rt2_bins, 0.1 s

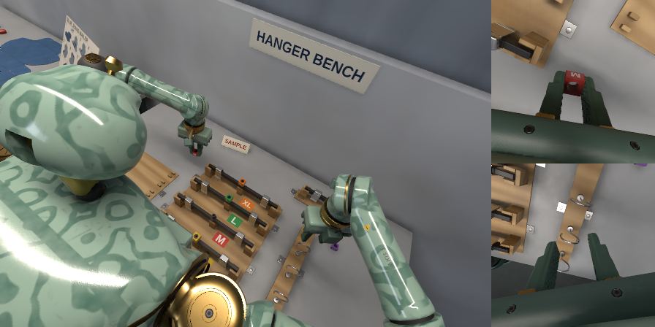R 374 -351 212, 0 0 -100, 51 -86 0, 36. L 481 144 104, 0 1 -100, -26 97 1, 21. Base. Camera 49 -261 751, 59 26 -76, 54 -83 14

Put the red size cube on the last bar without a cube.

0 128 128 128 128 128 128 171 115 112 131 126 128 123 255 128 128 128
